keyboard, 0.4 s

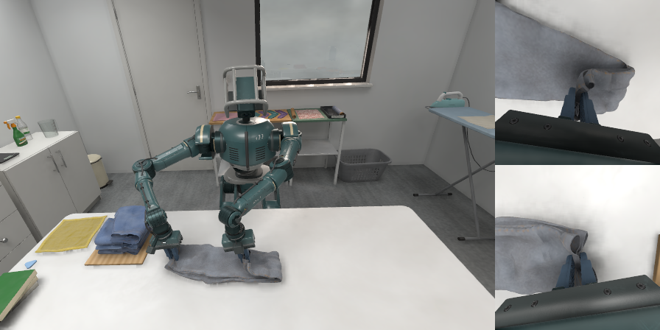R -331 785 712, 13 99 0, -99 13 1, 12. L -38 735 651, 20 98 2, 98 -20 -1, 10. Base. Camera 803, -2 46 89, 100 4 0

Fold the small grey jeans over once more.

R> x3 L> a1 f3 x2
